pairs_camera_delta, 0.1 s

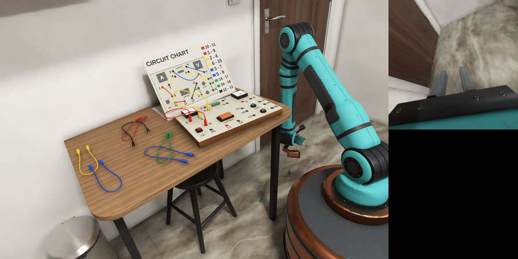R 672 52 1541, 61 2 79, 68 49 -54, 30. Base. Camera 1298, -15 -84 -52

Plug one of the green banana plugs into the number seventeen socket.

position x=-2 y=+80 z=+36 rotation rx=-14.4 ry=-11.4 rz=-8.3 | base forward=+0 left=+0 turn_left=+0.0
